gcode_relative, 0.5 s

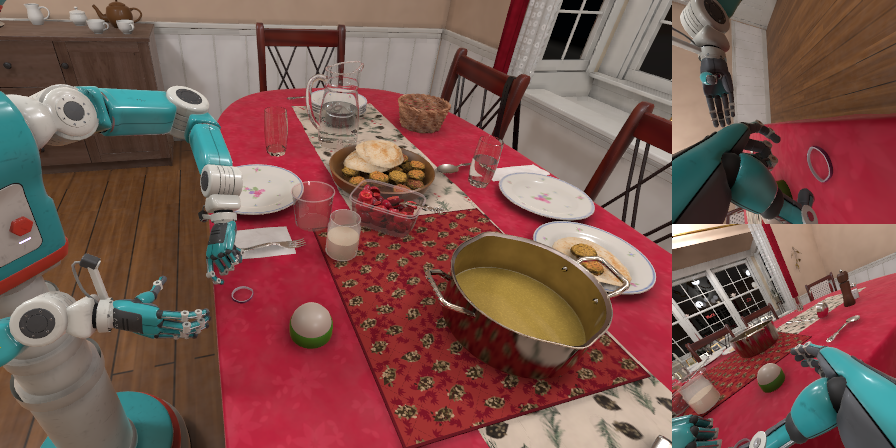R 357 76 877, 17 97 -18, 99 -17 0, 63, tips 10 -19 75, 14 80 75, 3 81 77, -8 81 74, -19 78 60. L 327 202 806, 43 8 -90, -18 98 0, 34, tips 10 -1 73, 10 -61 73, 4 -29 49, -7 -26 43, -14 -25 39. Camera 704 -182 1298, -35 73 -58, 88 47 7

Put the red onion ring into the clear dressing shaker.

T2 G91 G1 X12.9 Y-0.8 Z-23.6 A0.0 B0.0 C0.0 S34.1
